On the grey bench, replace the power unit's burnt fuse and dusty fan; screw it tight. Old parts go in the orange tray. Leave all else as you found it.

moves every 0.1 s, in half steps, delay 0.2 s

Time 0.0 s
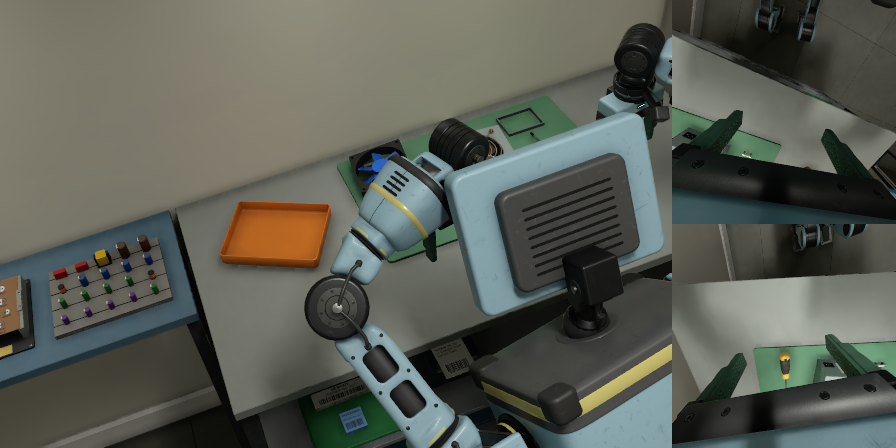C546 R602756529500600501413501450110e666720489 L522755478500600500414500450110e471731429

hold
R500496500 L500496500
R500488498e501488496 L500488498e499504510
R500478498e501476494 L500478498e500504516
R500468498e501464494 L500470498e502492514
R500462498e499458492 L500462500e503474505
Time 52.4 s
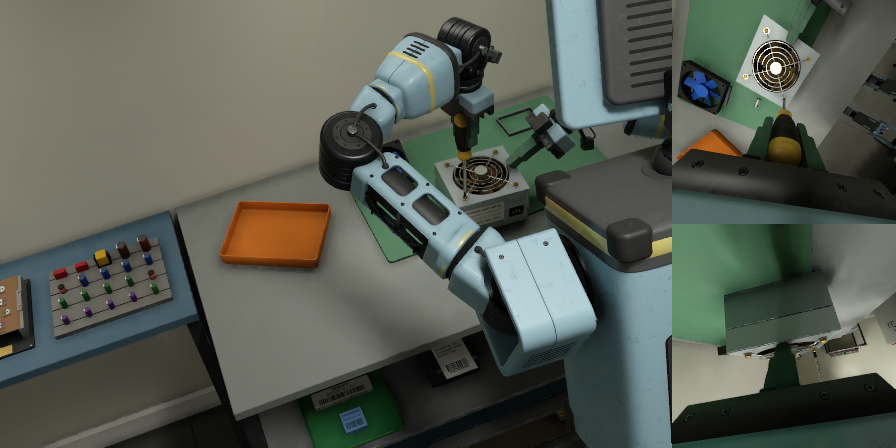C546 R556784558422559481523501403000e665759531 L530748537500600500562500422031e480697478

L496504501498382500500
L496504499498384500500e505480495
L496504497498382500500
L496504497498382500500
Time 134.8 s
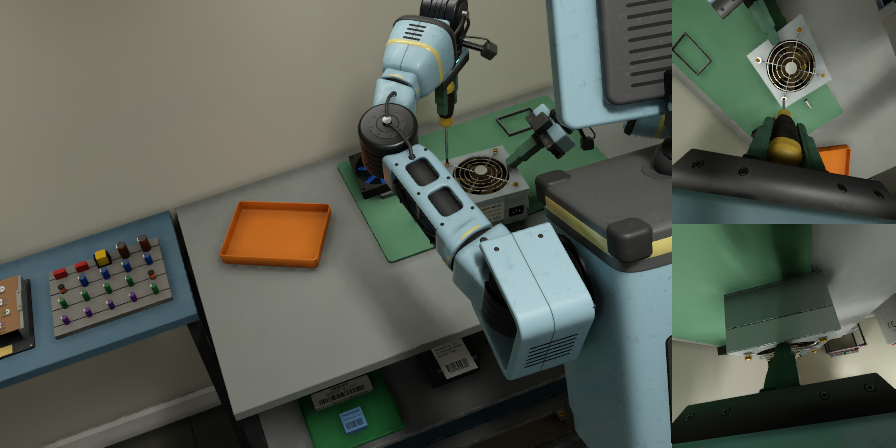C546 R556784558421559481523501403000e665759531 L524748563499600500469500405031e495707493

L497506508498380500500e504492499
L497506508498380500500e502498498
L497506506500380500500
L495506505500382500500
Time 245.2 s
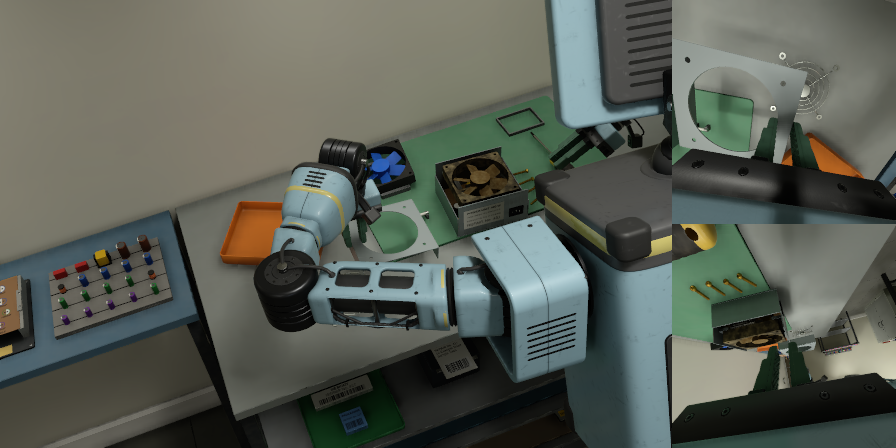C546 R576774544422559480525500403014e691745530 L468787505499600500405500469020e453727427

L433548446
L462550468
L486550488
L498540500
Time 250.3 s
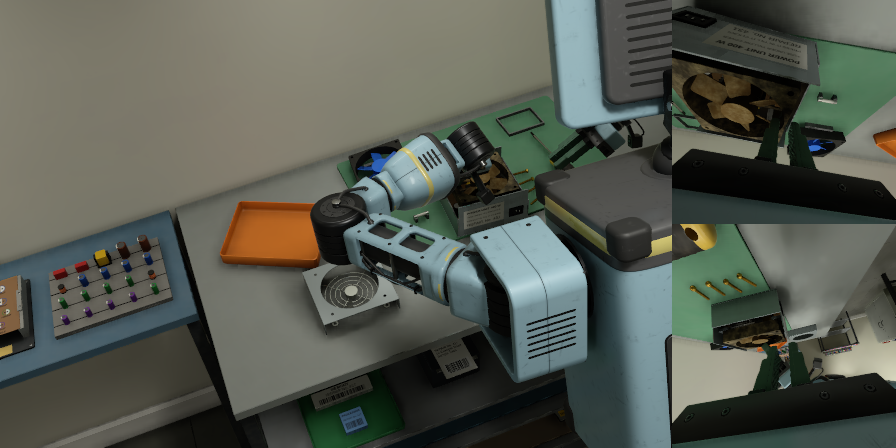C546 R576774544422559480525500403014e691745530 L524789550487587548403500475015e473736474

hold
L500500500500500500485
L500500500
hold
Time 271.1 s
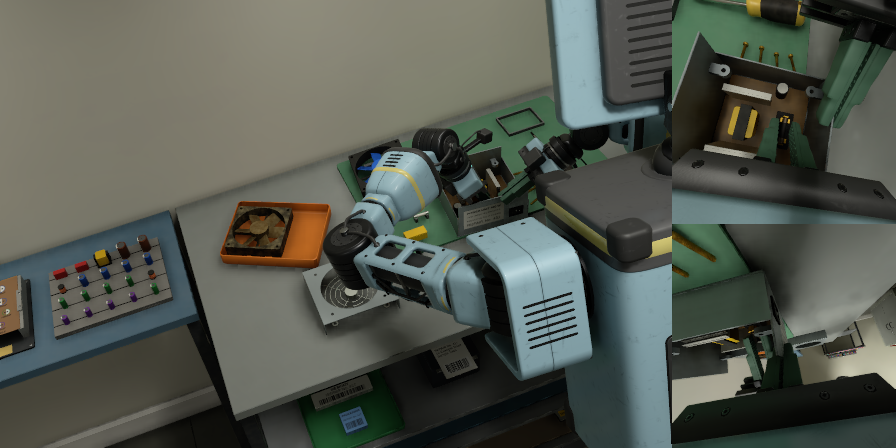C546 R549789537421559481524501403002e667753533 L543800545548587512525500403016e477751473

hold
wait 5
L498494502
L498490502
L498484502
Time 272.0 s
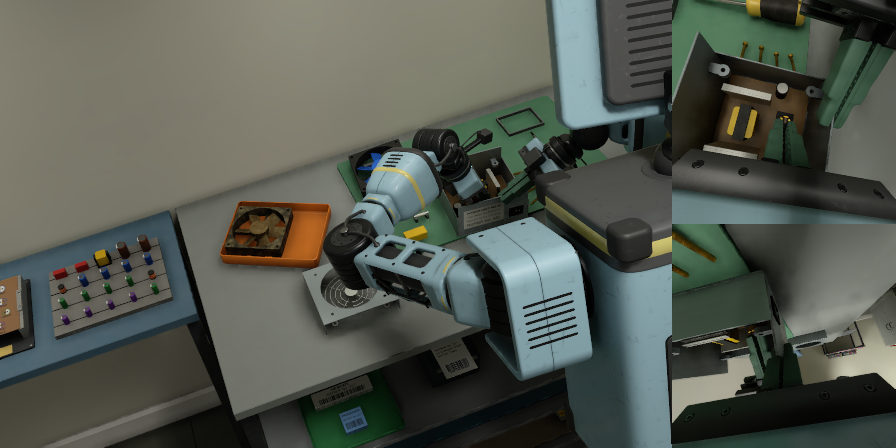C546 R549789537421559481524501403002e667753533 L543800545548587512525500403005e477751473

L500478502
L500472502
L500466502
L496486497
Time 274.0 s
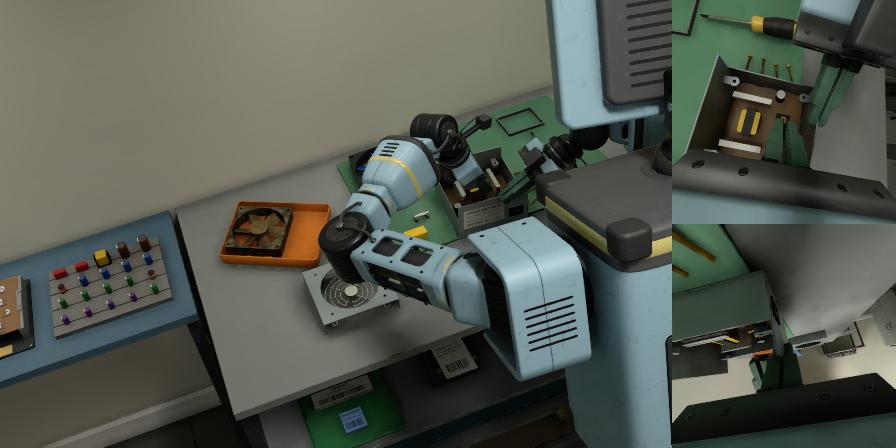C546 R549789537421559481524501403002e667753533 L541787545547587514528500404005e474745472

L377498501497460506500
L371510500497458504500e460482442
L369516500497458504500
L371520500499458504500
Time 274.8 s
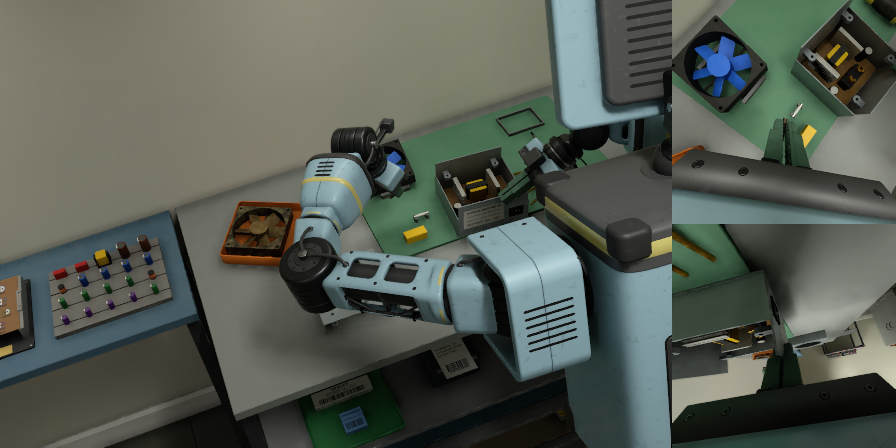C546 R549789537421559481524501403002e668753533 L492787545530590532573500432005e461740452

L373530498504460499500
L375530498504460499500
L377528499506460499500
L397522500506466499500
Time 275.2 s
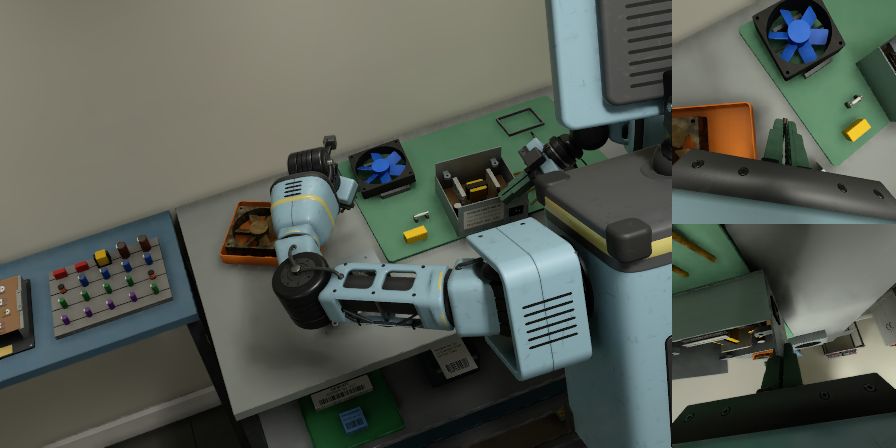C546 R549789537421559481524501403002e668753533 L464793544519589542591501457005e459741445

L421518499504474499500
L457510502502486498500e501496504
hold
hold
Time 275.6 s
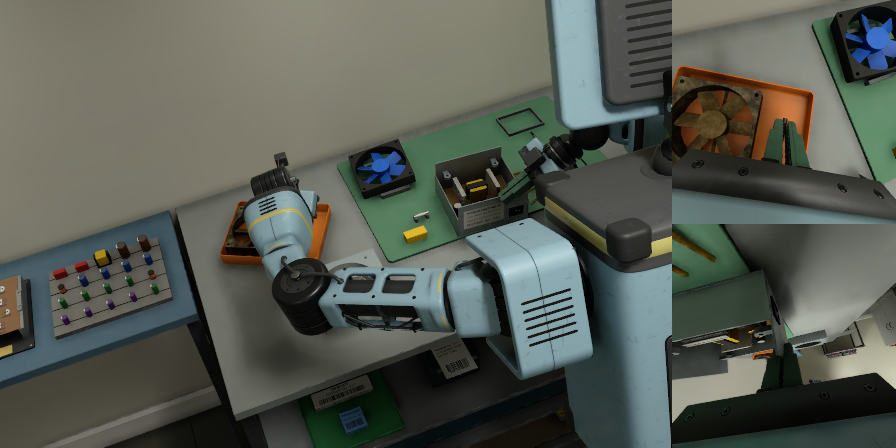C546 R549789537421559481524501403002e668753533 L440799544508587549599500483005e459742444

hold
hold
hold
hold
L512516500
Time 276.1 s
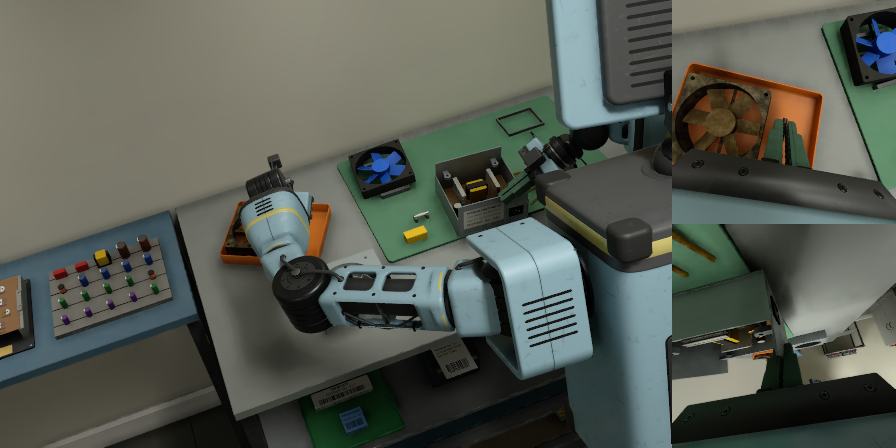C546 R549789537421559481524501403002e667753533 L440799544508587549599500484005e459741444

L521532497
L517542496
L506542499
L502536500
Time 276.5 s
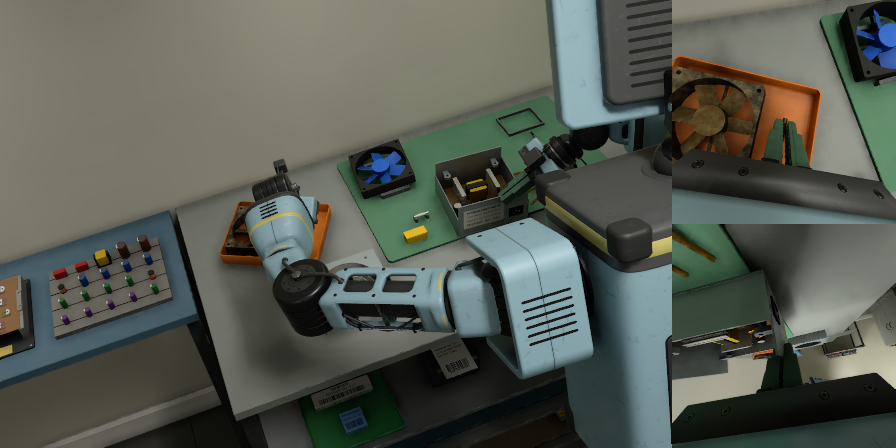C546 R549789537421559481524501403002e667753533 L443804543508587549599500483005e459743443

L500528502
L500516502
hold
L500506500500500500500
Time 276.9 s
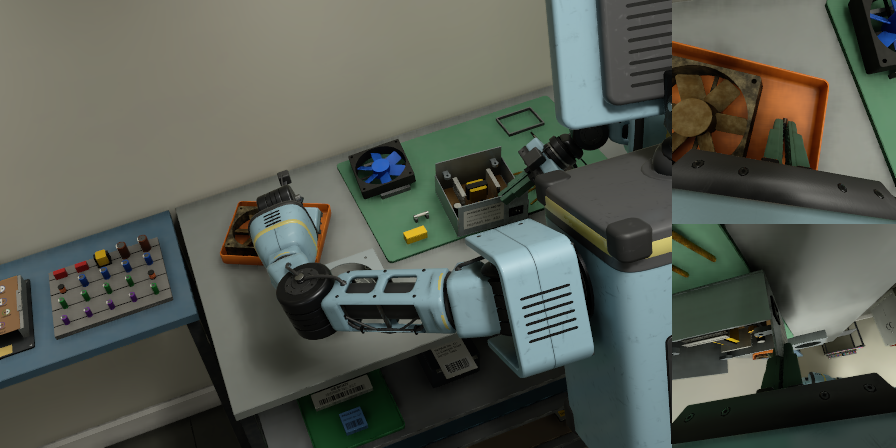C546 R549789537421559481524501403002e667753533 L443809543508587549599500483005e460745444

hold
hold
L500504500
L500502500498500500510
hold
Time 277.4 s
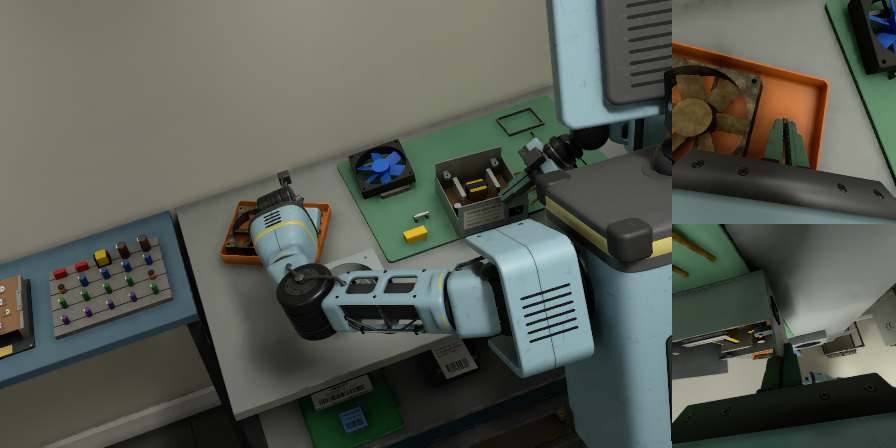C546 R549789537421559481524501403002e667753533 L443809543508586550599500483005e460745444

hold
hold
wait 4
L500476502
L502450502500502500500
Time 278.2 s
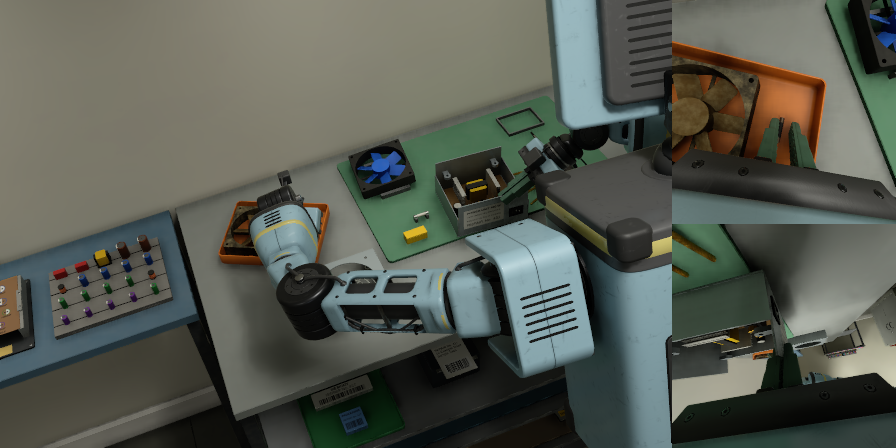C546 R549789537421559481524501403002e667753533 L443809543508587549599500483015e460745444

L514440504500508502500
L534450503496516501500
L570468508494534501500
L601492512493550503513
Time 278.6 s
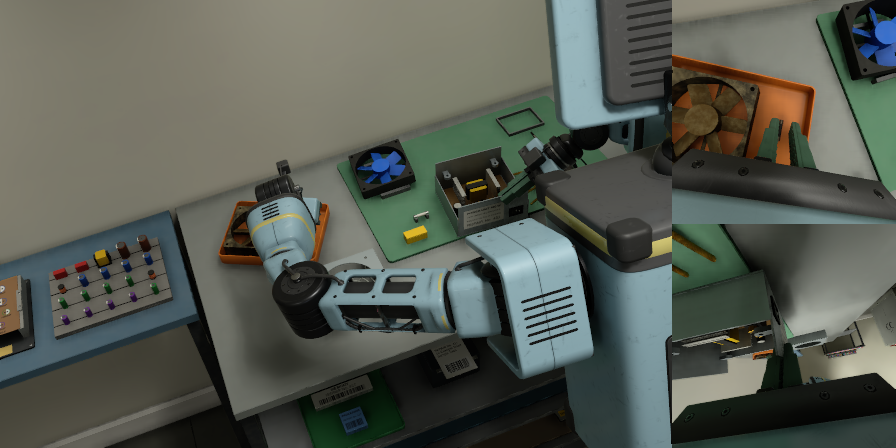C546 R549789537421559481524501403002e667753533 L445801543509587549598501481015e458742442

L619504513493556503500
L622506511496558501500
L622504511498558500500
L620504511498558498500
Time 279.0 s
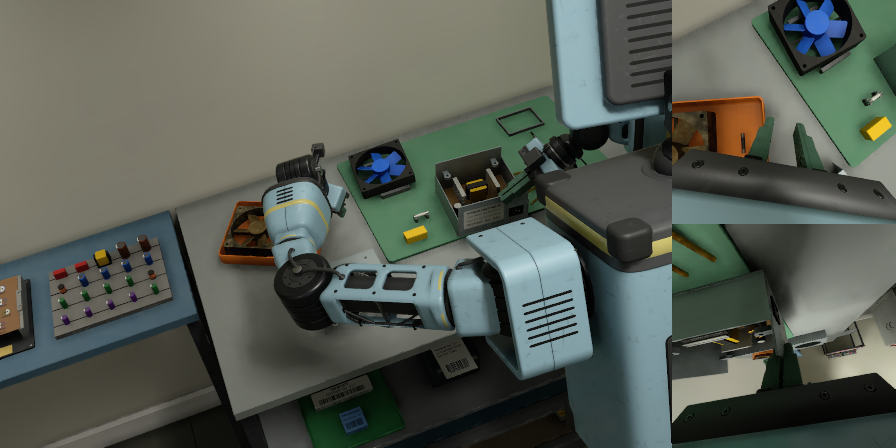C546 R549789537421559481524501403002e667753533 L464797545522589540587501451028e460742447

L620504511501558494500e525510550
L615504512503556492500e527510550
L594504509505546495500
L570504506503534494500
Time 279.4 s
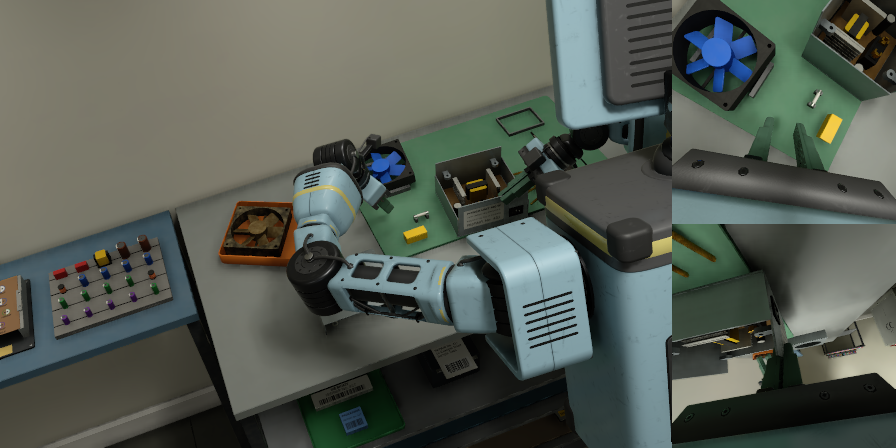C546 R549789537421559481524501403002e667753533 L491798547538589526557500418028e464745456

L536500503503518496500
hold
hold
hold
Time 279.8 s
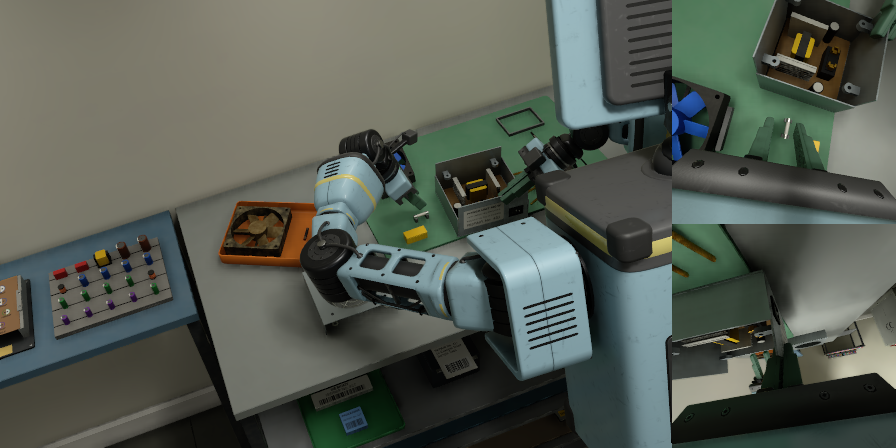C546 R549789537421559481524501403002e667753533 L507798548547587517534500406028e468747463

L500502502
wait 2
L505516497498500500487
L507530493
L507532493
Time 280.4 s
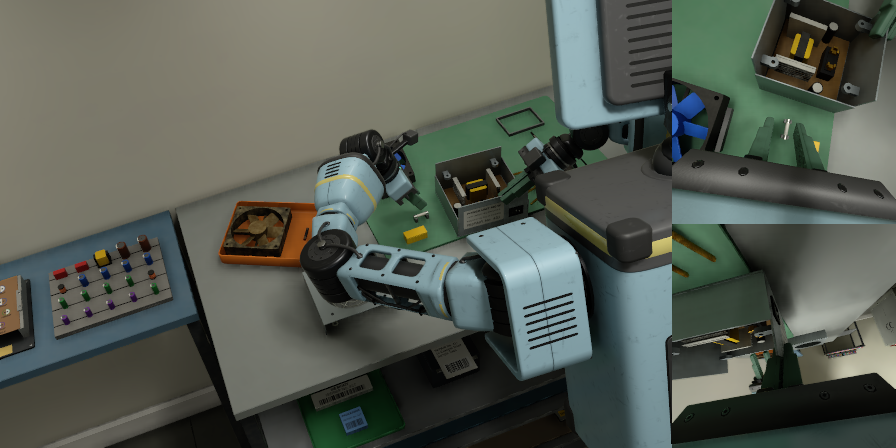C546 R549789537421559481524501403002e667753533 L507798548547587517534501406028e468747463

L503524496
L500520500
L500520500
hold
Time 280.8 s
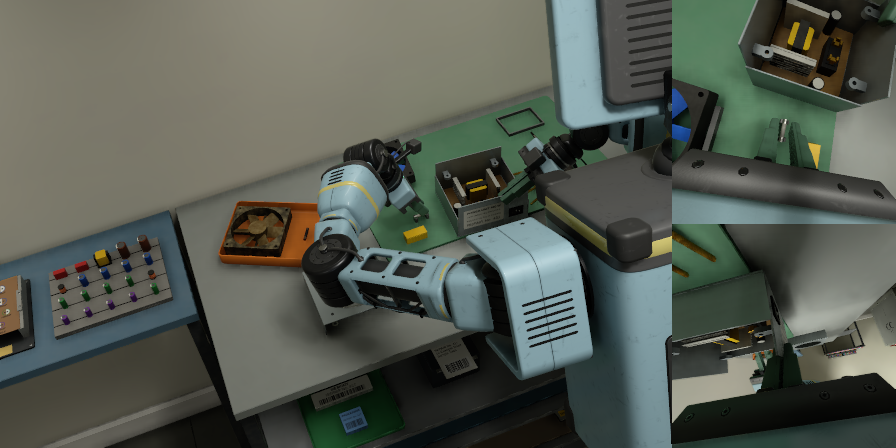C546 R549789537421559481524501403002e667753533 L508803547547587517534500406015e469749462

hold
hold
L500502502500500500485
hold
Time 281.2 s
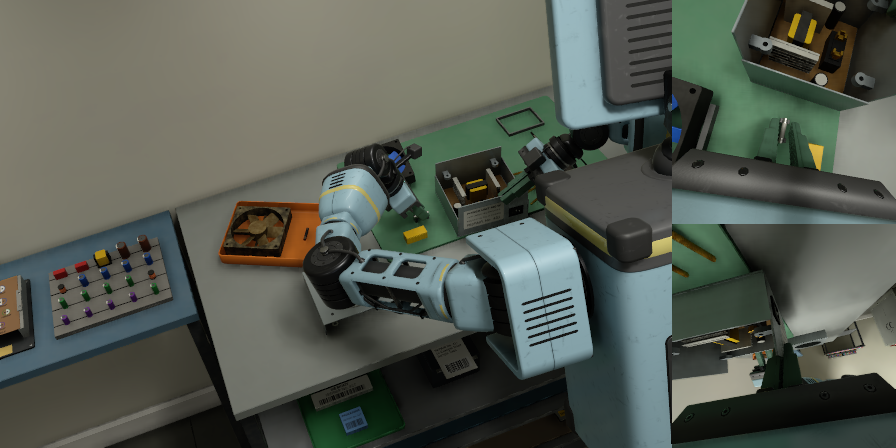C546 R549789537421559481524501403002e667753533 L508806546547587517534500406015e469750462

hold
hold
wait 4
L500476502
L502446502
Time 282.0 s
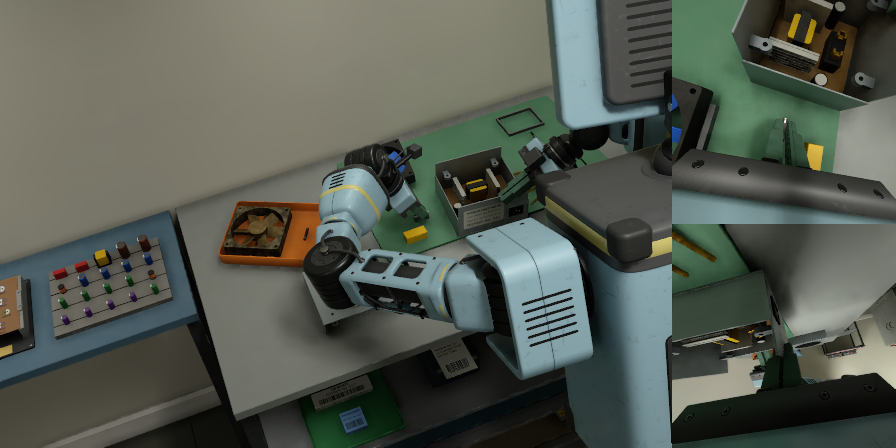C546 R549789537421559481524501403002e667753533 L508806546547587517534500406005e469750462

L510420501500502500500
L524410499
L557424500500504500500
L589448499500508500500
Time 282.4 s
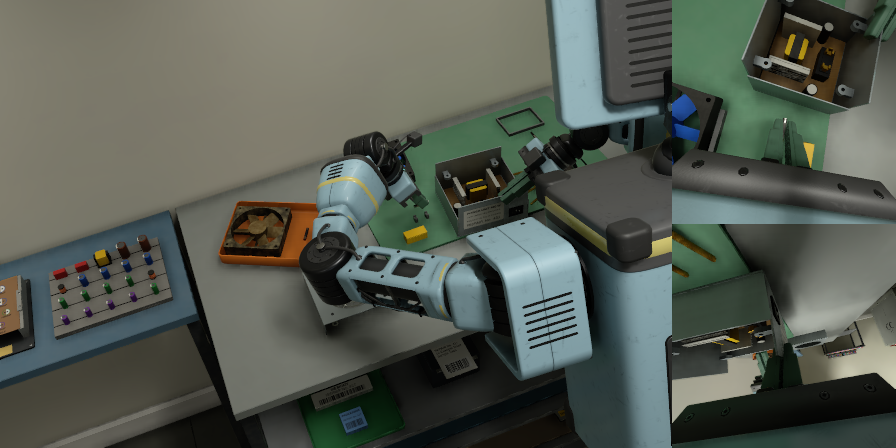C546 R549789537421559481524501403002e667753533 L510793547547587517533500406005e467744463

L607478497498508502500
L609498499498508502500
L591518501500508500500
L565532499
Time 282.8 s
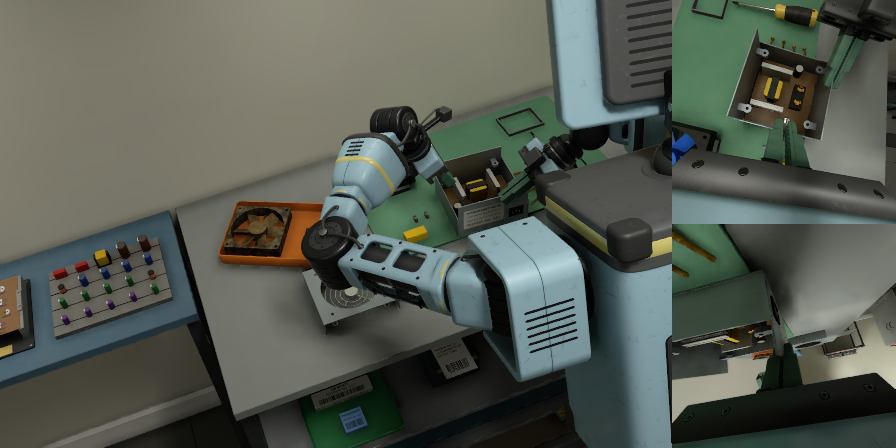C546 R549789537421559481524501403002e667753533 L526783546547587515529500404005e470743468

L538540499500502498500
L522544501e511514506
L508546501
L502540502
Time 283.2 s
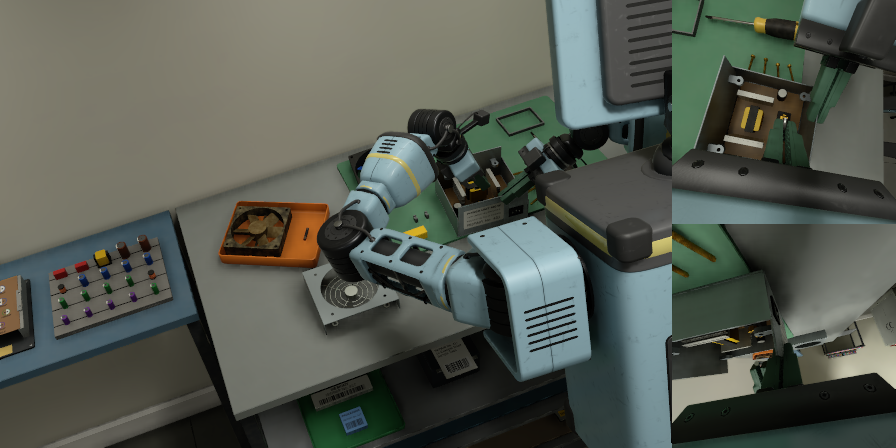C546 R549789537421559481524501403002e667753533 L542790546548587512525500403005e476747473

L500526502
hold
hold
hold
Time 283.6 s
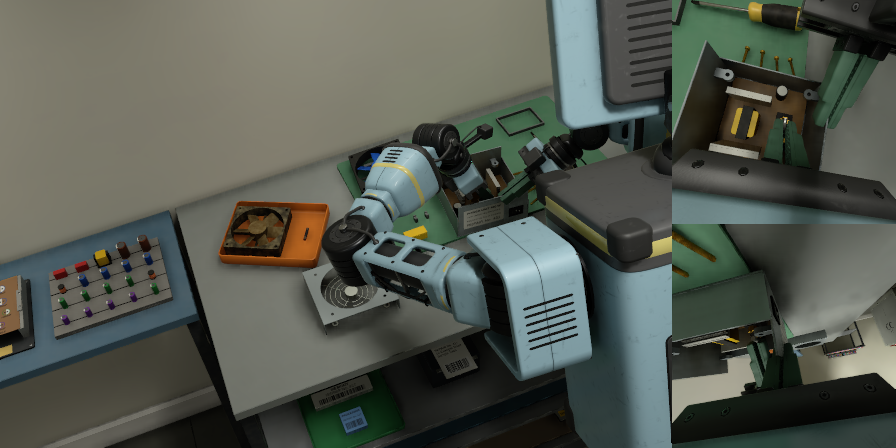C546 R549789537421559481524501403002e667753533 L543797546548587513525500403005e477749473

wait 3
L500506500
L500510500498502500500
L500512500
L500512502
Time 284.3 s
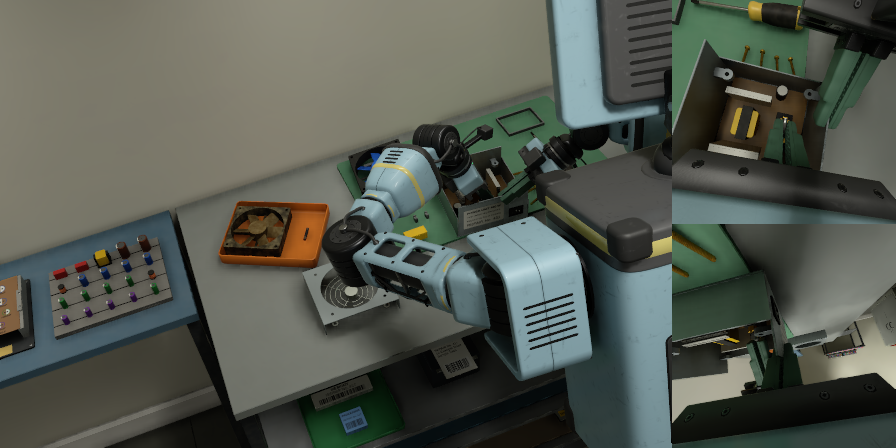C546 R549789537421559481524501403002e667753533 L543797545548587512525500403005e477750473

L500514502
L498518502
L498524502
R500516500 L498528502
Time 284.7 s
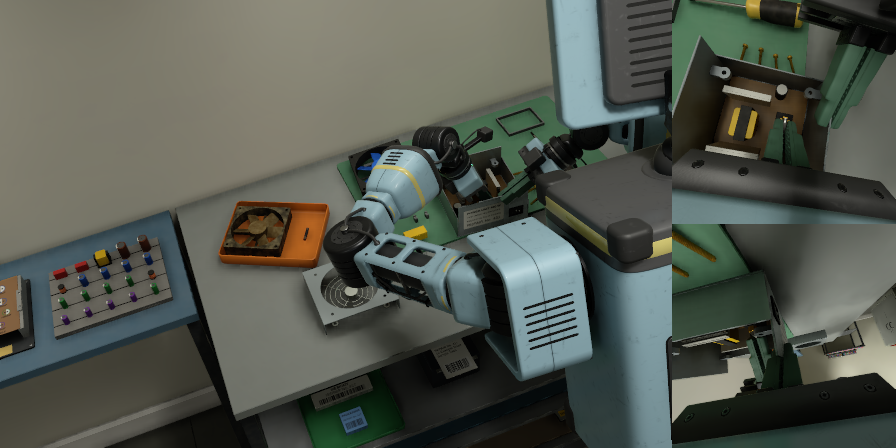C546 R549789537421559481524501403002e667753533 L543799545548587512524500403005e477750473

L498528502
hold
hold
L498518502
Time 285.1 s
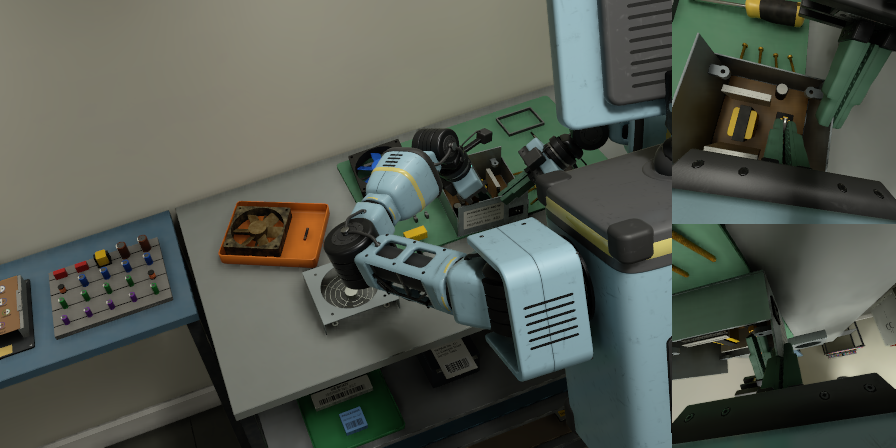C546 R549789537421559481524501403002e667753533 L543799545549586512524500403005e478751473

L498512502
L498504502
L498500502
L498498502
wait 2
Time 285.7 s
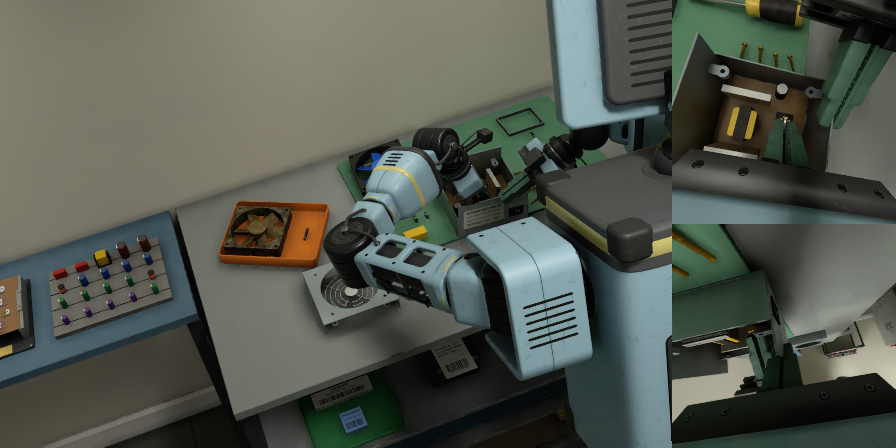C546 R549789537421559481524501403002e667753533 L543799545548587511524499403005e478751473

L498500502500500500510
L498502502
hold
hold
hold
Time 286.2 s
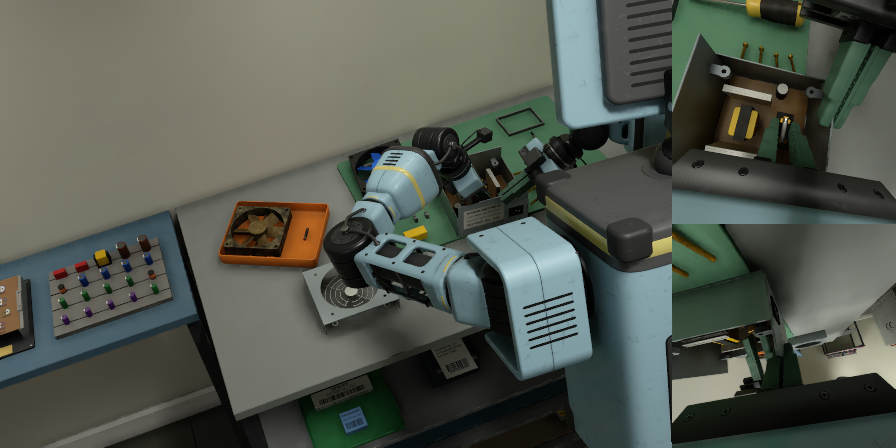C546 R549789537421559481524501403002e667753533 L543799546548587512525499403015e478751473

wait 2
L498478500
L496452499
L484440496500498500500
L469444490
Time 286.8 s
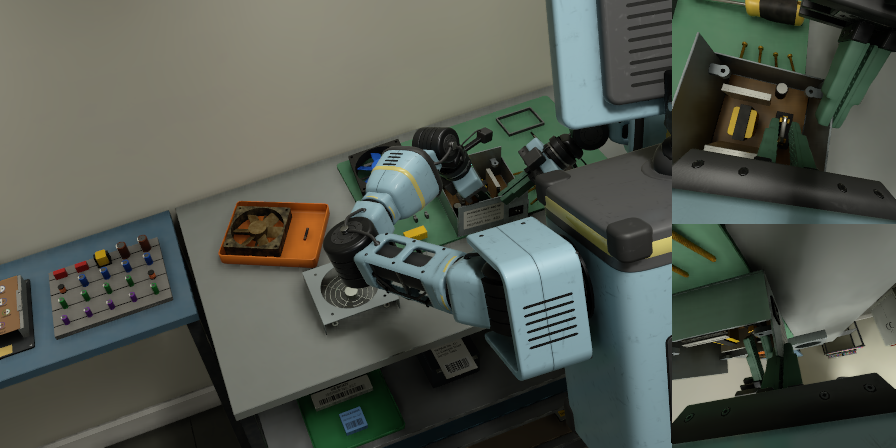C546 R549789537421559481524501403002e667753533 L543798545548587511524499403015e477750473

L442456482500496500500
L419470474500494500519
L401494470500494500500
L396516467500494500500
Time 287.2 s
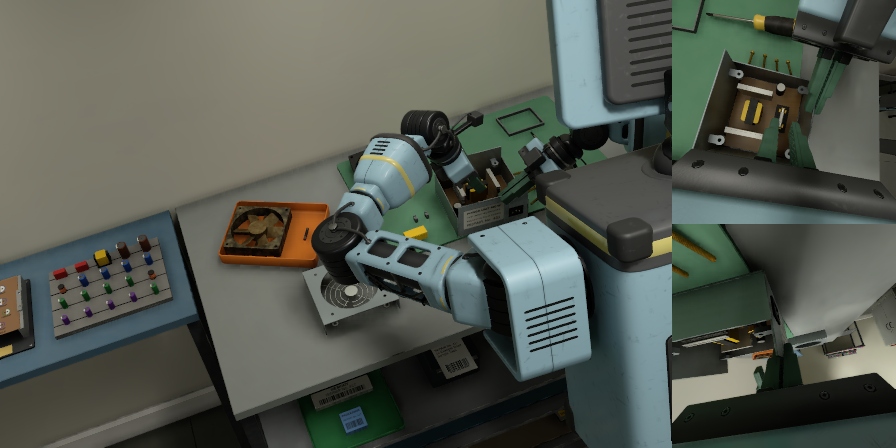C546 R549789537421559481524501403002e667753533 L533785542547587513527500404017e469744466

L402540468500494498500
L411554473500494498500
L432556480500494500500
L453546487
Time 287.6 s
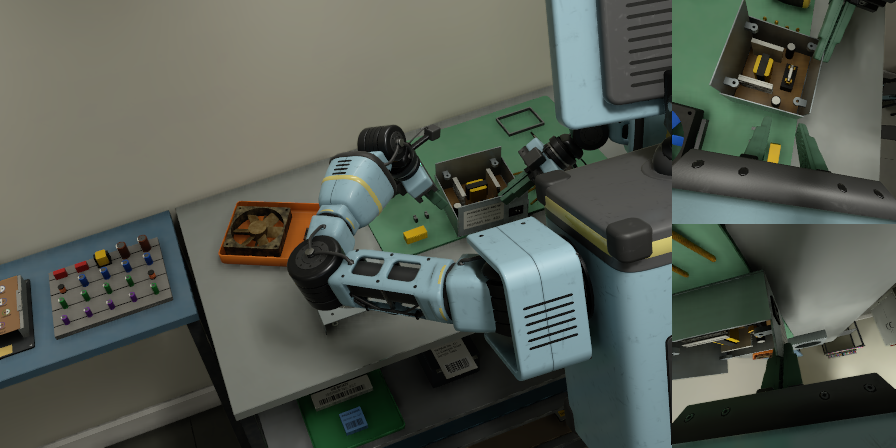C546 R549789537421559481524501403002e668753533 L512789535548586516532500405034e462744452

L475528492
hold
hold
hold
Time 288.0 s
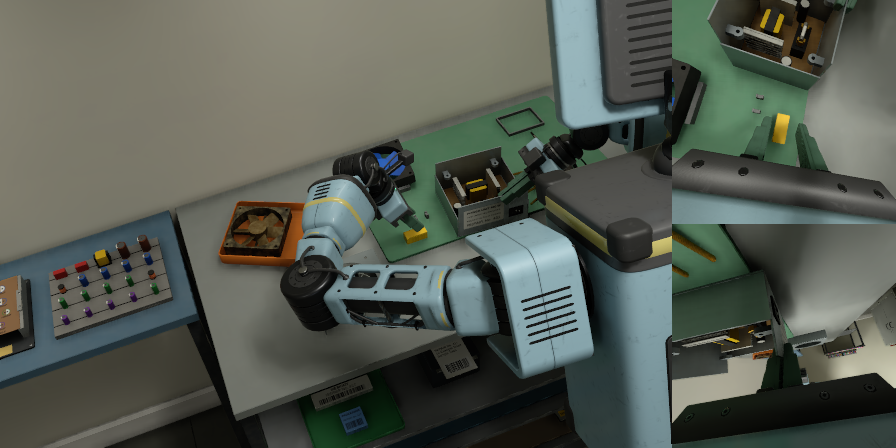C546 R549789537421559481524501403002e667753533 L504797532547587517534500406034e461745448

hold
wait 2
L499518504e500498502
L501532504
L502534502
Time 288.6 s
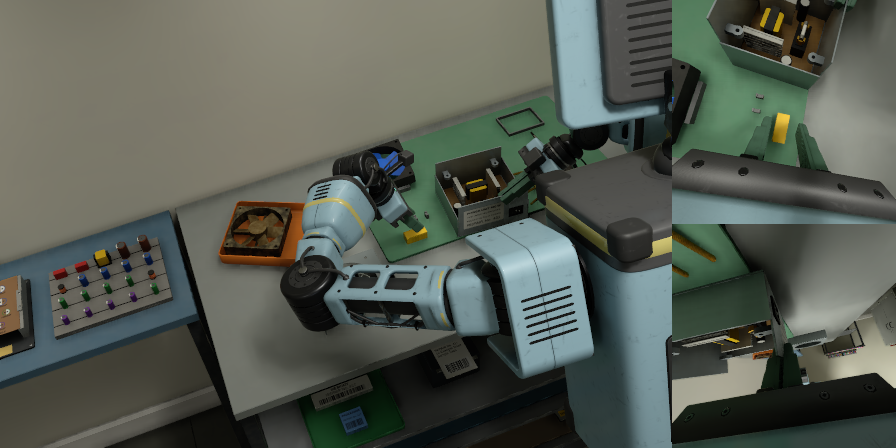C546 R549789537421559481524501403002e667753533 L504799532547587517534500406034e461745448

L500530502
L498526502
L498524500
L500514500
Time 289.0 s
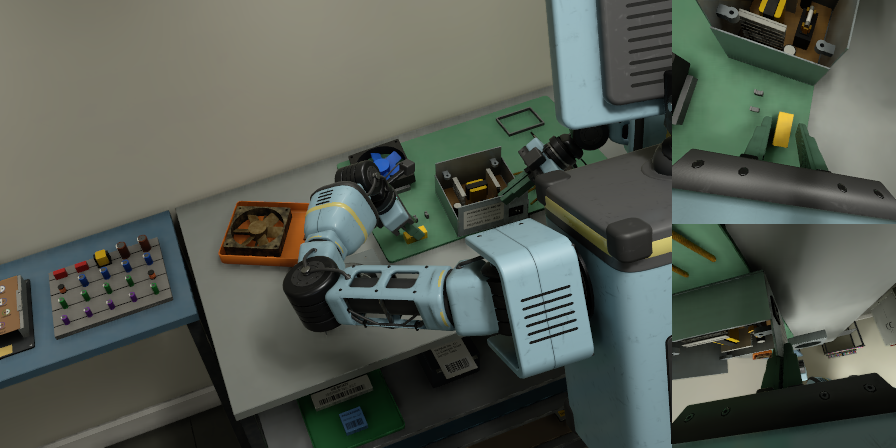C546 R549789537421559481524501403002e667753533 L504805532547587517533500406034e462747449

hold
hold
L498502502500500500480
hold
hold
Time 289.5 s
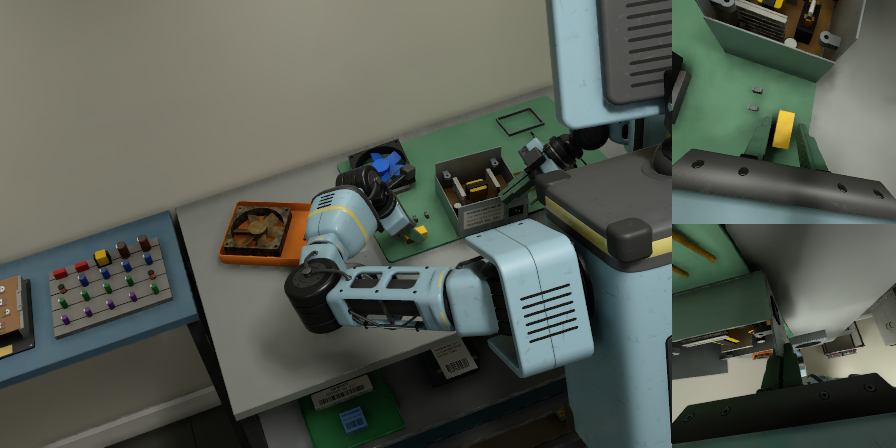C546 R549789537421559481524501403002e667753533 L504807532547587517533500406034e462748449

L500500502
hold
hold
L500502502500500500490
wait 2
L500500500
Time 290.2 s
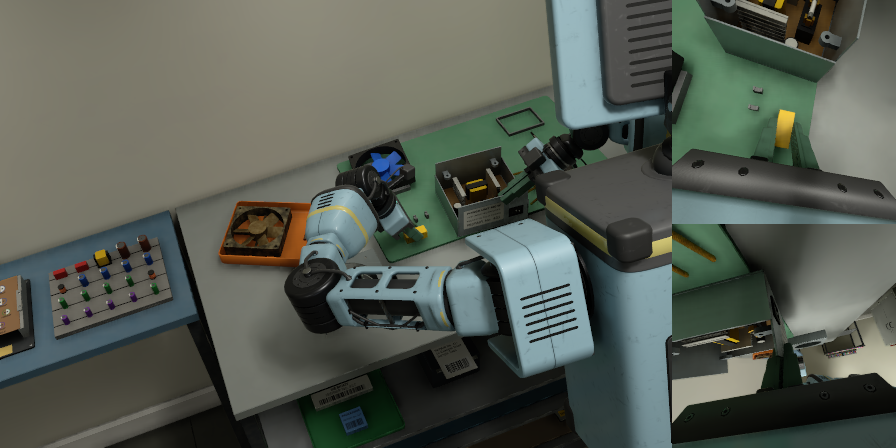C546 R549789537421559481524501403002e667753533 L504807533547587517533500406020e462748449

hold
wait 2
L502476502
L507448505
L521424509500502500500
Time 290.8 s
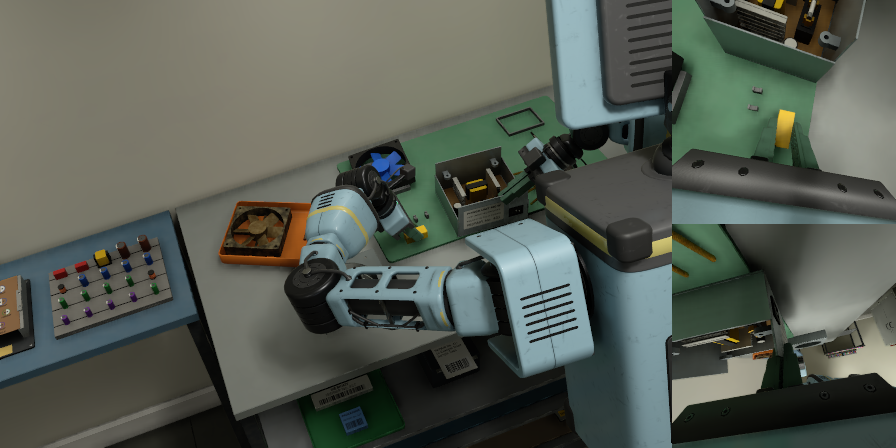C546 R549789537421559481524501403002e667753533 L504807532547587517533500406020e462748449

L540416514
L561420523498504500500
L581432530498506500500
L598458534500508500500
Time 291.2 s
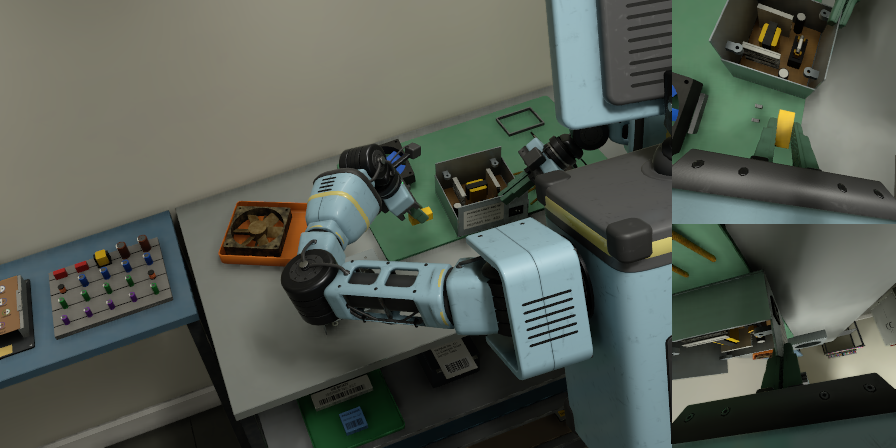C546 R549789537421559481524501403002e667753533 L510789535547587517533501405020e462743454

L604486537500508500500
L596510534500506500500
L583524530500506500500e541510554
L554534520
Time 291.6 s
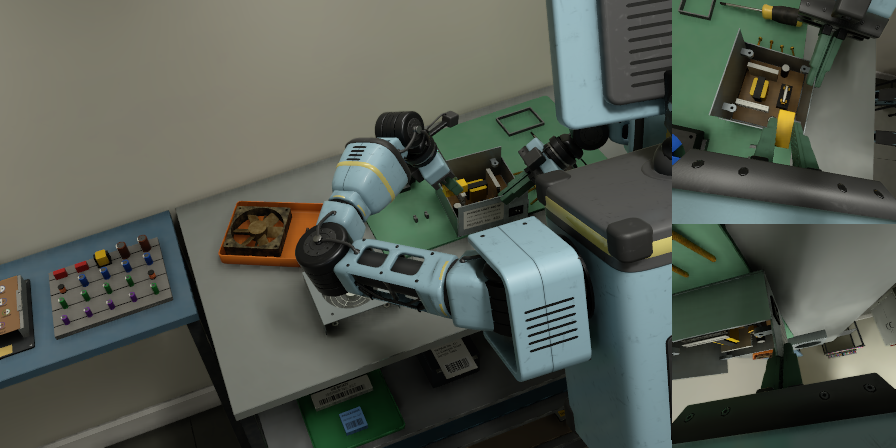C546 R549789537421559481524500403002e667753533 L529782541548587514528500404020e468743465

L531540512
L511546506
L505544505
L500528502
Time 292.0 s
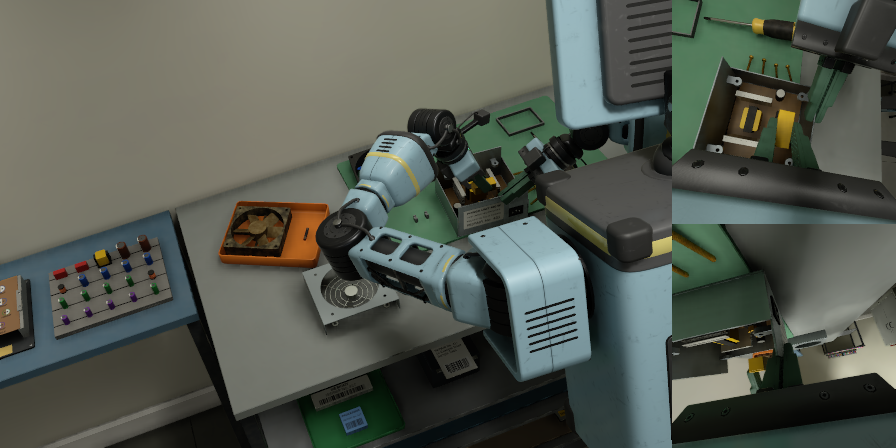C546 R549789537421559481524501403002e667753533 L542788545548587512525500403020e475746473

L500510502
hold
hold
hold
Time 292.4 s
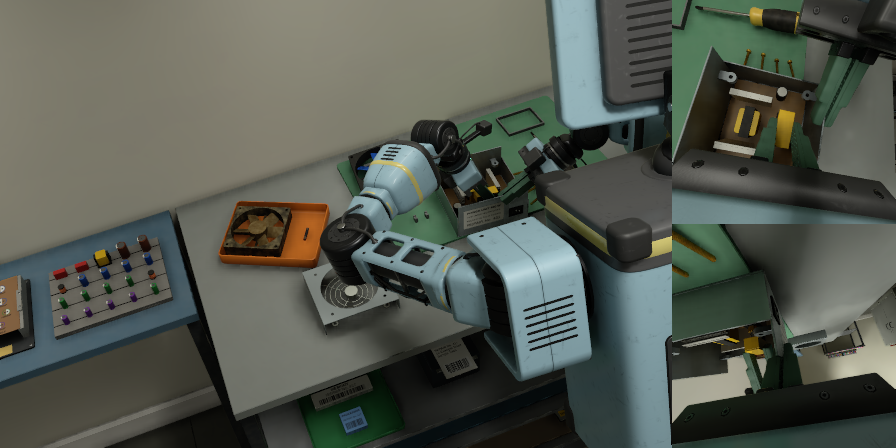C546 R549789537421559481524501403002e667753533 L543794546548587513525500403020e476749473

L498502500500502500500
hold
L500500502
L500500502
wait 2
L500508502
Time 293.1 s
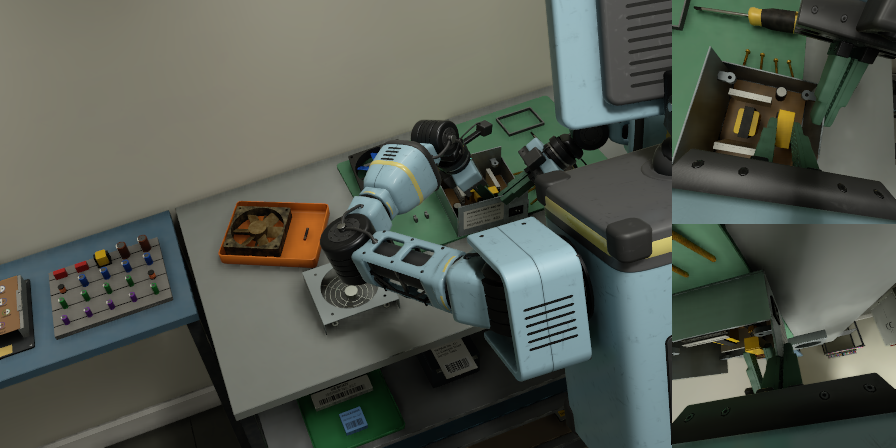C546 R549789537421559481524501403002e667753533 L542794545548587512524500403020e476749473

L498514502
L498518500
L500516500
L500514502
L500518502
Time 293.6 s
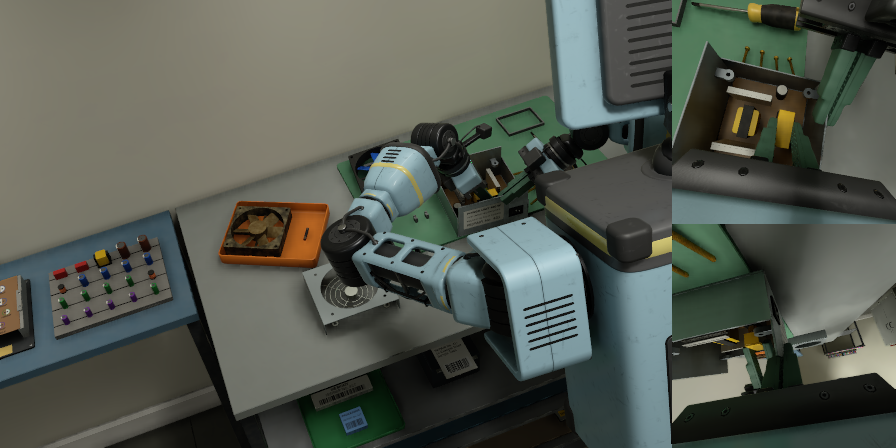C546 R549789537421559481524501403002e667753533 L542797545548587512524500403020e477749473

L500522502
L500528502
L500530502
L500530502
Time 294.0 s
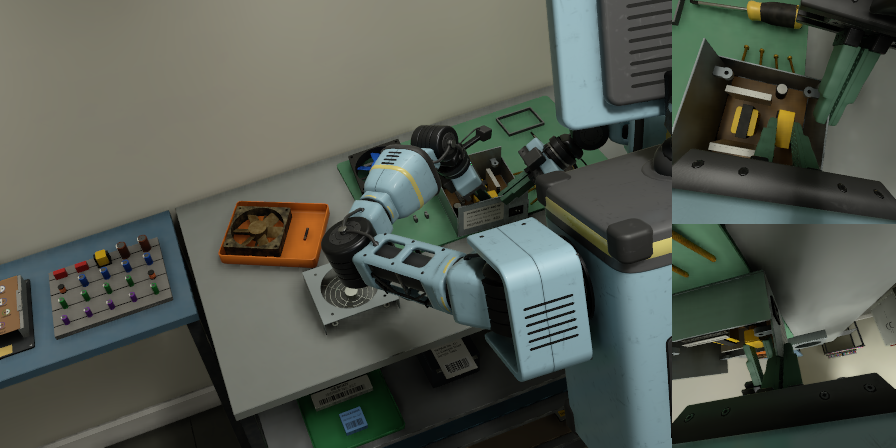C546 R549789537421559481524501403002e667753533 L542797545548587513524501403020e477750473

hold
L498520502
hold
hold
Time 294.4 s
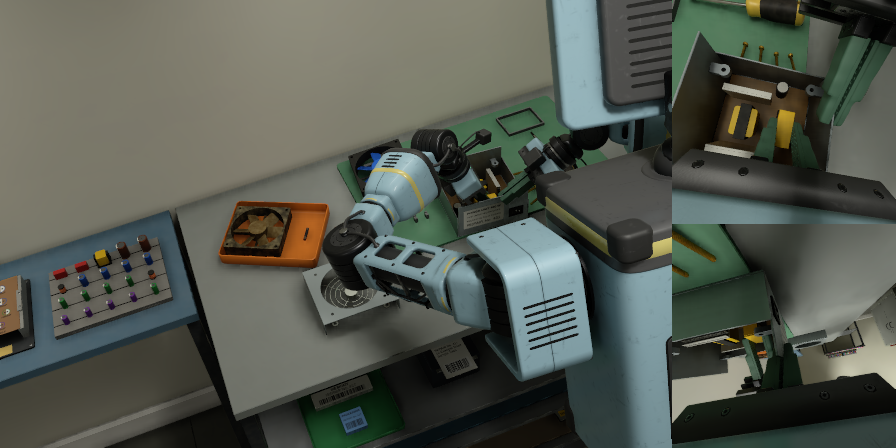C546 R549789537421559481524501403002e667753533 L542800545549586513524501403020e477751472

L498510502
L498500502
L498498502
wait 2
L498500502498500502511
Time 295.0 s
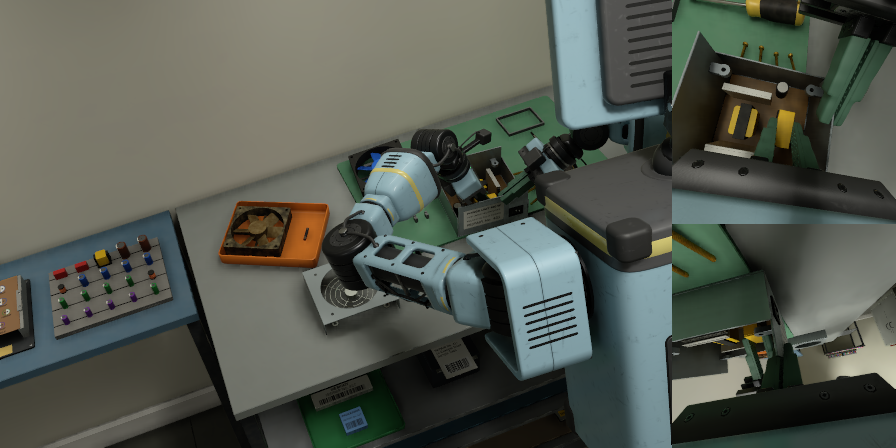C546 R549789537421559481524501403002e668753533 L542800545549587513524501403020e477751472

L498502502
hold
hold
hold
